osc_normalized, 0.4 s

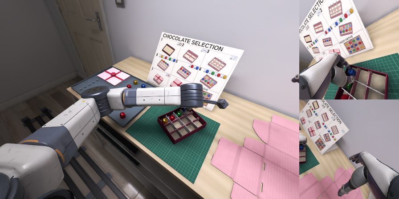R 476 -319 272, 0 0 -100, 100 0 0, 96, tips 15 -12 123, 21 106 124, 4 106 125, -13 107 122, -28 104 102. L 553 -45 39, 9 0 -100, -100 3 -9, 11, tips 15 -29 124, 15 -64 125, 7 -45 62, -10 -43 56, -22 -42 51. Base. Head 15 44. Camera 128 22 482, 69 19 -70, 26 -96 0

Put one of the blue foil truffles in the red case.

[0.000, 0.000, 0.000, 0.000, 0.000, 0.000, -1.00, 0.000, 0.000, 0.000, 0.000, 0.000, 0.000, 0.000, 0.000, 0.000, 0.000, 0.000, 0.000, 0.000, 0.000, 0.000, 0.000, 0.000, 0.000, 0.000, 0.000, 0.000, 0.67, -0.007, 0.065, 0.011, -0.005, -0.050, 0.012, 0.000, 0.000, 0.000, 0.000, 0.000, 0.000, 0.000, 0.000, 0.000, 0.000, 0.000, 0.000, 0.000, 0.000]
